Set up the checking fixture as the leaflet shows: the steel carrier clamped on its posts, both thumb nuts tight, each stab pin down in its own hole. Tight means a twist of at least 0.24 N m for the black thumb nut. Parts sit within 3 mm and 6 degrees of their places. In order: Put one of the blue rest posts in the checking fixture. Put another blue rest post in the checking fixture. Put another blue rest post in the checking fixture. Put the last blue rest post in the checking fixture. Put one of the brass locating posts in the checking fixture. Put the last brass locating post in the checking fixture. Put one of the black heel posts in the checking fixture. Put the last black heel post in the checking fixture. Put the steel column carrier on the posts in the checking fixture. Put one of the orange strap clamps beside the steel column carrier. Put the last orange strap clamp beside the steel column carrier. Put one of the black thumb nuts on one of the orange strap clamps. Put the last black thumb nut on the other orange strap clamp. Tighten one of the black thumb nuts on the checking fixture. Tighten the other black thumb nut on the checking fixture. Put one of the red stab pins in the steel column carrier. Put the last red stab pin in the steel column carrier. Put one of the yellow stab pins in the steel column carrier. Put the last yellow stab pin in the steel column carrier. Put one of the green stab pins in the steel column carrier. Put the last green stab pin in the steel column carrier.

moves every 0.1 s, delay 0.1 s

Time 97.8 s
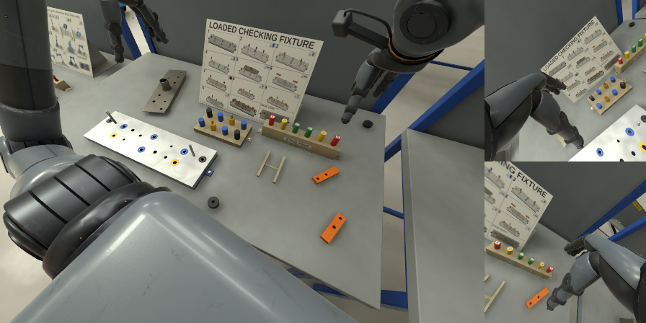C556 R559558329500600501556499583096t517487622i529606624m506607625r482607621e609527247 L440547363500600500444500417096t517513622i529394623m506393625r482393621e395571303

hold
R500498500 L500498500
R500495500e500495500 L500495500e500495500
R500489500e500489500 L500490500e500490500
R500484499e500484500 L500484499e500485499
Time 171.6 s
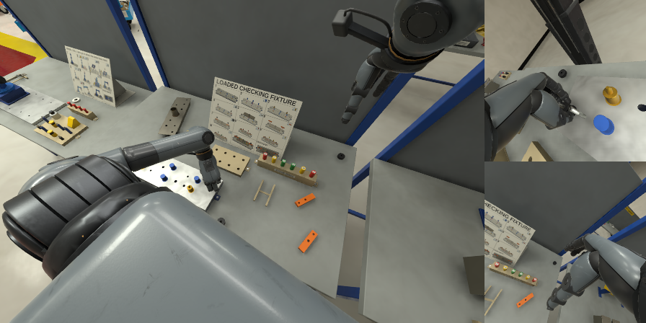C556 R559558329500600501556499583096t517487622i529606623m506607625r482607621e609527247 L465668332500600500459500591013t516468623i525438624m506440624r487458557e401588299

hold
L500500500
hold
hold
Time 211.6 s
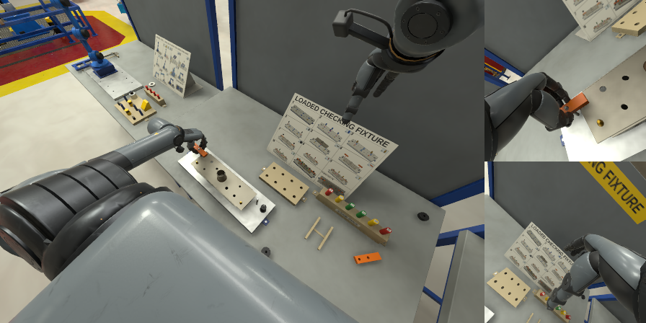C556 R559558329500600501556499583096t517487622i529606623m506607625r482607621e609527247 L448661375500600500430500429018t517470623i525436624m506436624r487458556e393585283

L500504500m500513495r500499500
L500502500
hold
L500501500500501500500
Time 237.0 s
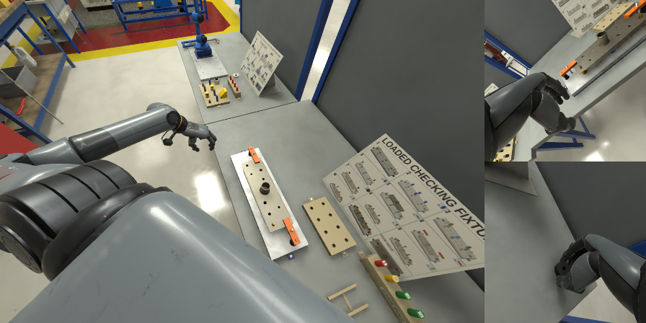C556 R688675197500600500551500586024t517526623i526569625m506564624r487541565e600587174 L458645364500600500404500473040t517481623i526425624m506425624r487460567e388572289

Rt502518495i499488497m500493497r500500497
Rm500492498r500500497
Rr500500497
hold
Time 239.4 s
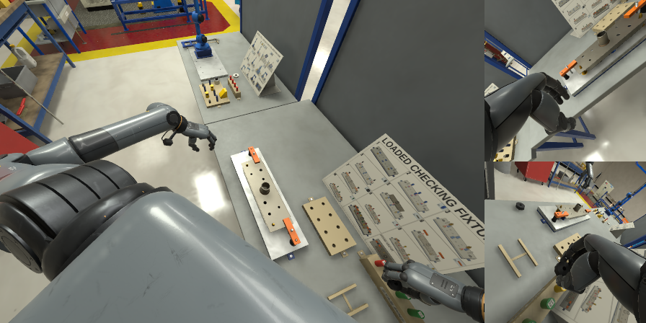C556 R604648248500600499430501571023t516526623i525568625m506564624r486543556e593570154 L458645364500600500404500473040t517481623i526425624m506425624r487460567e389572289

R443496535501474500500
R443497534500474501500
R443497534500475501500
R443497534501475501500
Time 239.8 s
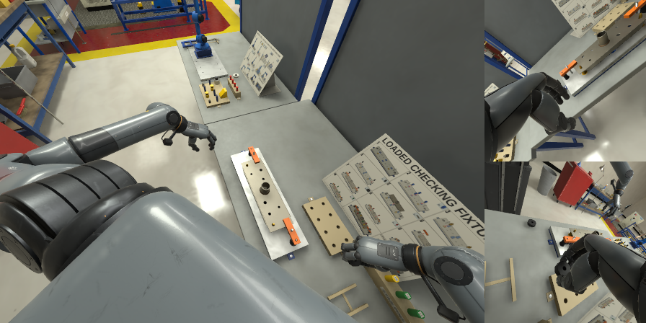C556 R580647263500600499408501539023t516527623i525568625m506564624r486543556e601579168 L458645364500600500404500473040t517481623i526425624m506425624r487460567e388572289

R443497534501476501500
R443497534500479500500
R447501532500485500500
R454506528501491501500
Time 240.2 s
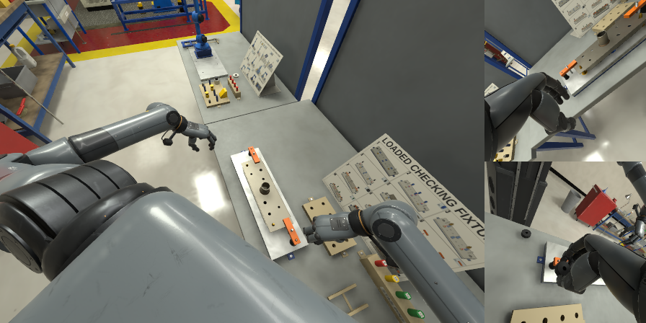C556 R556646278501600499400501507023t516527623i525568625m506564624r486543556e603593191 L458645364500600500404500473040t517481623i526425624m506425624r487460567e388572289

R467510519501496501500
R481512510
R492511504
Rt504520494i499487496m500492497
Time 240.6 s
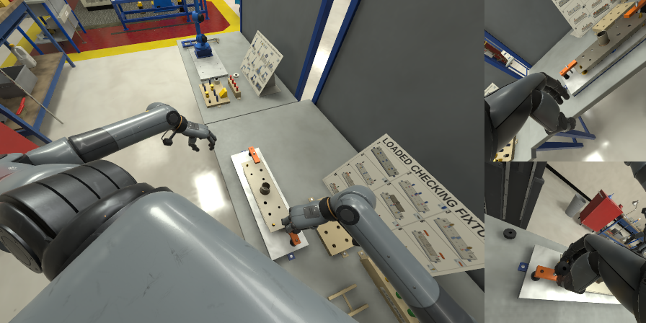C556 R543651285500600499400500501023t516527623i525568625m506564624r486543556e599600205 L458645364500600500404500473040t517481623i526425624m506425624r487460567e389572288

R501501500500500500500t503516496i499489497m500495498
hold
hold
R500501500
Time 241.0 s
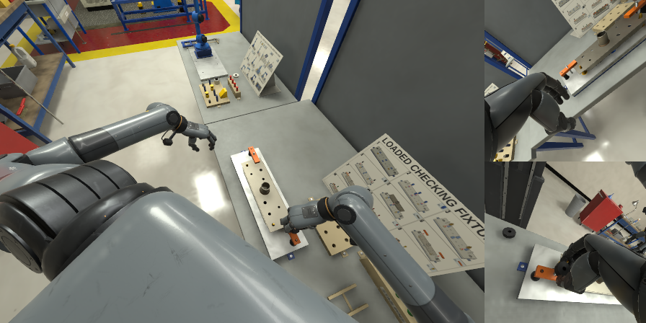C556 R543651285500600500400500501024t516526623i525568625m506564624r486543556e598601206 L458645364500600500404500473040t517481623i526425624m506425624r487460567e388572289

R501503500
R501505500t503518495m500494498
R500504500
R500503501t503519495i499488497
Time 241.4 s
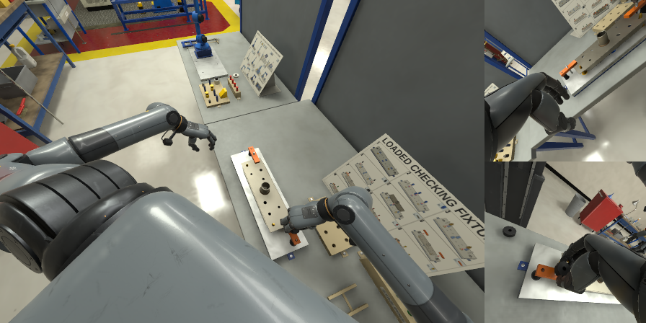C556 R543653286500600499400500501024t516526623i525568625m506564624r486543556e598601206 L458645364500600500404500473040t517481623i526425624m506425624r487460567e388572289

R500503501
R500503500
R500504499
R500506499t503521494i499487496m500492497
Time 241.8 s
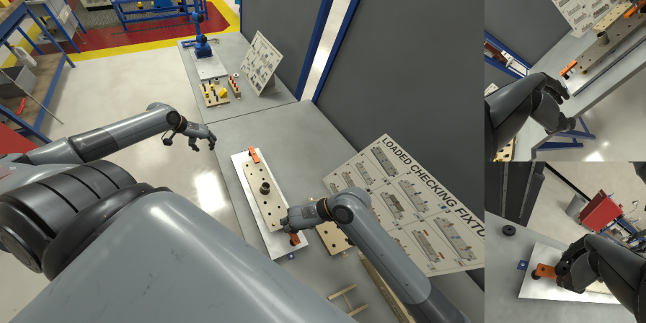C556 R543654286500600500400500501024t516526623i525568625m506564624r486543556e597601206 L458645364500600500404500473040t517481623i526425624m506425624r487460567e389572289

R500500500t503523493i499486496m500491497
Rt504525492i499485496
hold
hold
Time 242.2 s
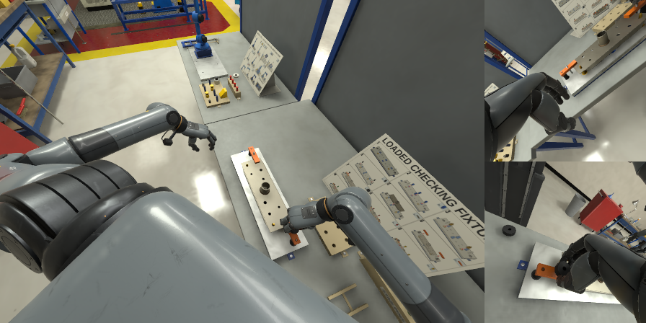C556 R543654286500600500400500501023t516526623i525568624m506564624r486543556e597601206 L458645364500600500404500473040t517481623i526425624m506425624r487460567e389572289

hold
hold
R500500500t503521494i499487496m500493497
R500498500t503516496i499489497m500495498
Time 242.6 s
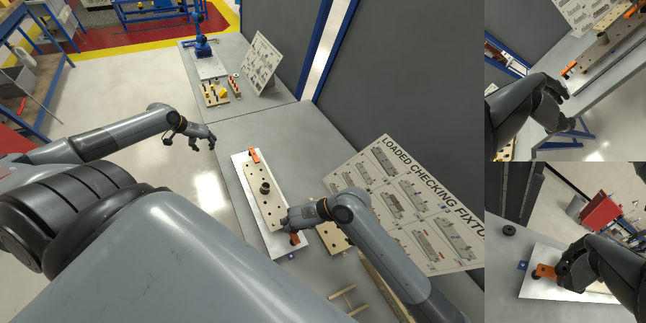C556 R543654286500600500400500501023t516526623i525568625m506564624r486543556e597601206 L458645364500600500404500473040t517481623i526425624m506425624r487460567e389572289

R500497499
R500497500
R499499500
hold
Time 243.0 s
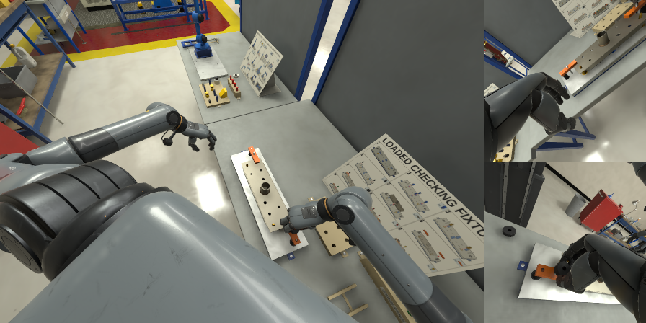C556 R543653286500600500400500501024t516526623i525568625m506564624r486543556e598601206 L458645364500600500404500473040t517481623i526425624m506425624r487460567e389572289

R499500500
R499501500
R499503500
R500504500
R500504500
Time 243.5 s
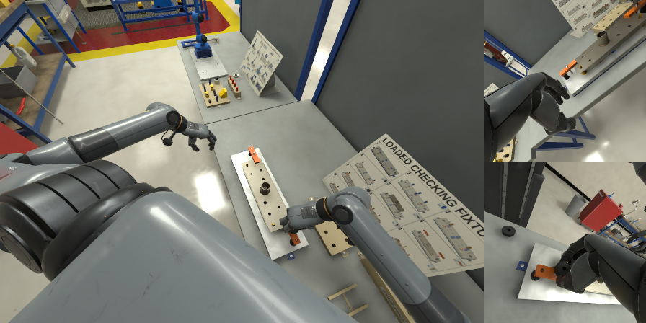C556 R543653286500600500400500501024t516526623i525568625m506564624r486543556e597601206 L458645364500600500404500473040t517481623i526425624m506425624r487460567e389572289

R500504499
R500505499
R500505500
R500505500
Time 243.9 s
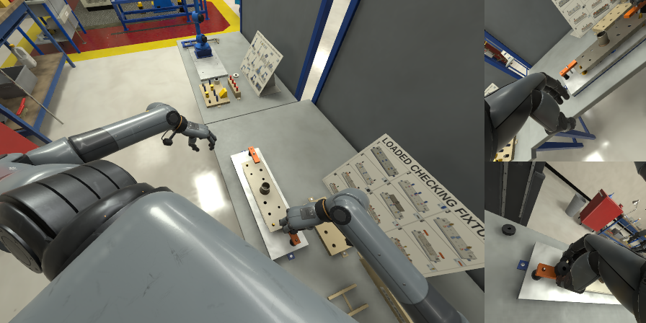C556 R543655286500600500400500501024t516526623i525568625m506564624r486543556e597602206 L458645364500600500404500473040t517481623i526425624m506425624r487460567e389572289

Rt502518495
R500500500t503522493i499487496m500493497
Rt503524492i499486496m500492497
hold
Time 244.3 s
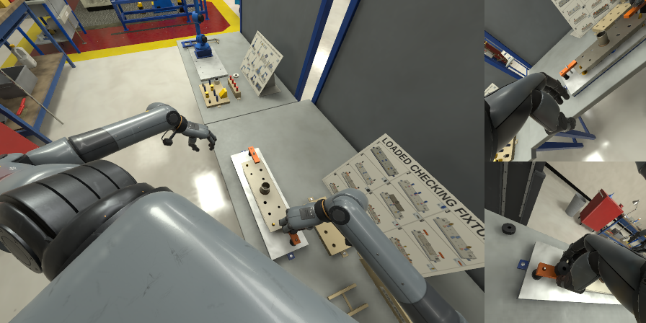C556 R543656286500600500400500501023t516526623i525568624m506563624r486543556e597602206 L458645364500600500404500473040t517481623i526425624m506425624r487460567e388572289

hold
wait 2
R500500500t503521494i499487497m500493498 L507501493500501500500t500502500i500498500m500498500
R500499500t501510498i500494499m500497499 L515502484500503500500t500503500i500497500m500497500
Rt500499500i500500499m500500499 L526504472500510500500
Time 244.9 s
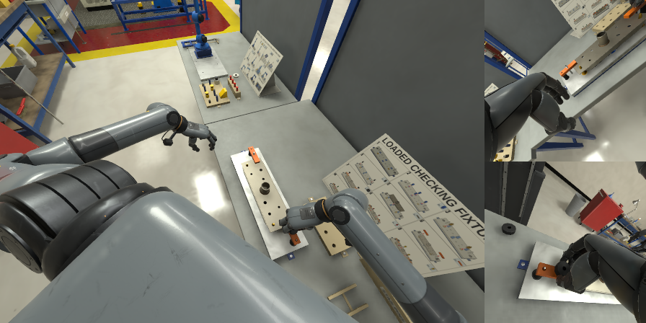C556 R543656286500600500400500501023t516526623i525568625m506564624r486543556e597602206 L459645363500600500404500473040t517481623i526425624m506425624r487460567e388572288

R500499500t500499500i500501500m500501500 L534506463500517500500
R500498500t500499500i500501500m500502500 L535506460500525500500
R500496500t500499500i500502500m500502500 L533505462500530500500
R500490500t500497500i500503500m500504500 L531505464500532500500
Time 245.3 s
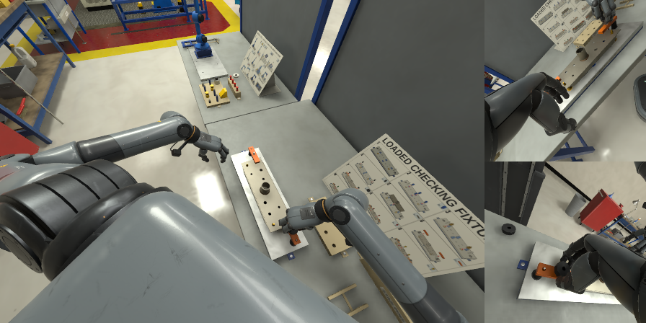C556 R543656286500600500400500501028t516524623i526570625m506566624r486543556e597602206 L472647349500600501400500497045t517484623i526422624m506422624r487460567e389573290

R503483499t500492500i501507500m500509500r500498504 L530505464499533500500
R515478493t501494500i500505500r500499505 L529505463499533500500
R530476487i500502500m500506500r500500506 L528504463500532500500
R545478480500501500500r500499506 L528504462500532500500
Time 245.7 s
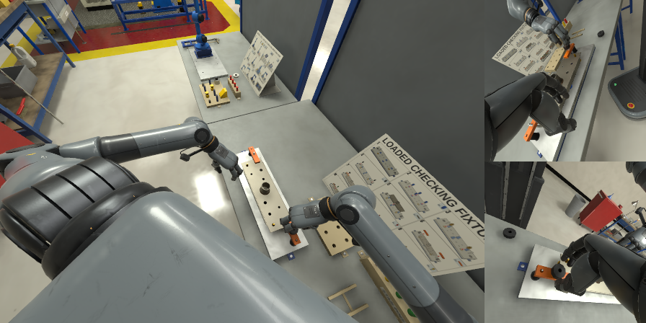C556 R546649285500600500400500501041t516518623i526576625m506574624r487541560e600599204 L485650333500600500410500544045t517484623i526422624m506422624r487460567e395576299

R554481477 L528504462500532500500
R558483475499501500500r500499503 L527505461499532500500
R559484475499501500500 L526505461499532501500
R559485475500502500500 L525505461500532500500
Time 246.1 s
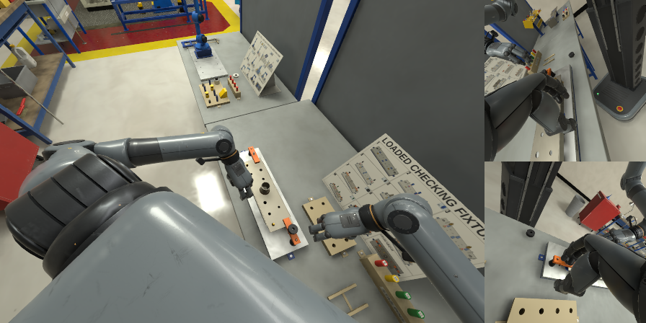C556 R566640275500600500400500502042t517517623i526576625m506576624r487540566e606588192 L496652316500600500441500581045t517484623i526422624m506422624r487460567e404584308

R559485475 L524505461500532500500
R559485474499501500500 L523505459500532500500
R559485474499501500500 L523505459500532501500
R559485475499501500500 L522505459499532501500
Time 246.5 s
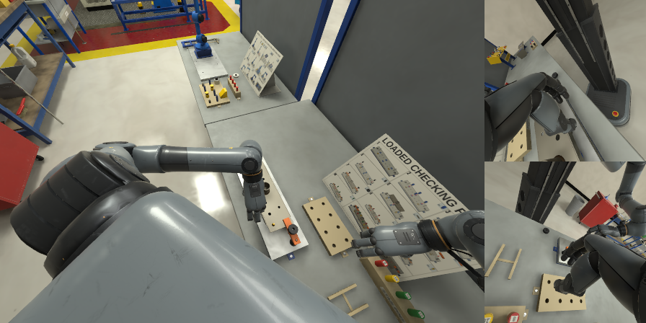C556 R591633264500600501400500504043t517517623i526576625m506576624r487540566e610574180 L507654299500600500485500599045t517484623i526422624m506422624r487460567e420593315

R559485475499502500500 L521505458499532500500
R559486475 L520505457500532500500
R557487475 L519505457500532500500
R551492478 L517504456500532500500e555508501
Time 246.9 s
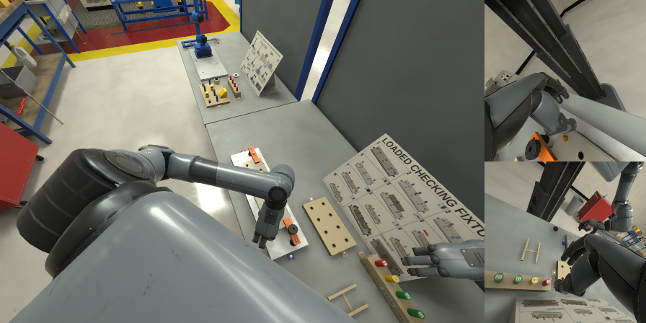C556 R617627253500600500400500507043t517517623i526576625m506576624r487540566e610565174 L516656281500600500533500594045t517484623i526422624m506422624r487460567e441601317

R543499482500501500500 L516504455500532500500e559500502
R528507488 L516506452500531500500e565494500
R514511494499500499500 L516508450499529500500e563496489
R504508497 L514511452499522500500e552502479
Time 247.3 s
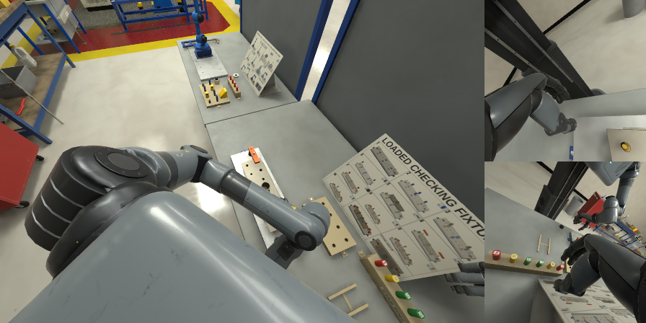C556 R635626245499600501400499508043t517517623i526576625m506576624r487540566e611564176 L523659261500600501573500568045t517484623i526422624m506422624r487460567e467602318

R500502499 L511514458500513500500e543498480
L507516473500506500500e528497487
L503514487
L501509496
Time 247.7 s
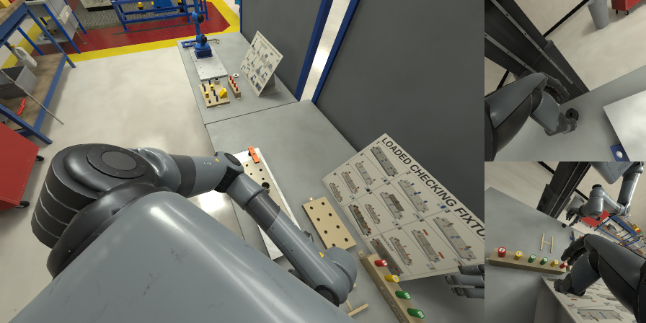C556 R636628245500600500400500507043t517517623i526576625m506576624r487540566e611565177 L527664244499600501587500549045t517484623i526422624m506422624r487460567e486601310

hold
hold
hold
L500504497
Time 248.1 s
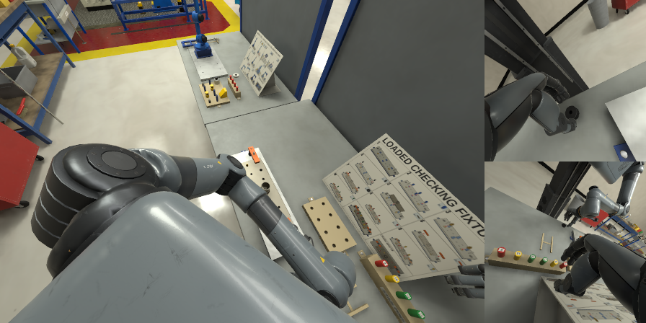C556 R636628245500600500400500507043t517517623i526576625m506576624r487540566e611565176 L528667242500600500587500549045t517484623i526422624m506422624r487460567e487602308

L500510494
L500516494500500499500
L500518497
L499516499
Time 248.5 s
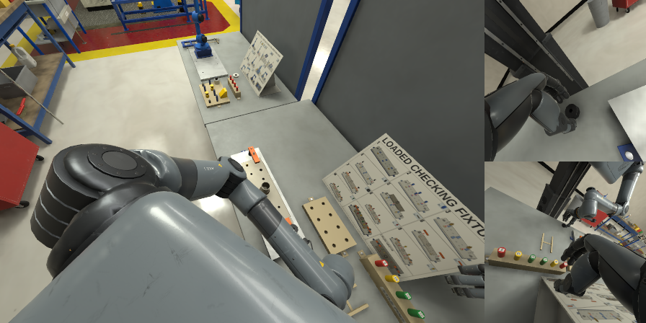C556 R636628245500600500400500507043t517517623i526576625m506576624r487540566e611565176 L528670241500600500587500549045t517484623i526422624m506422624r487460567e487603306

L499511500
L500506500
hold
hold
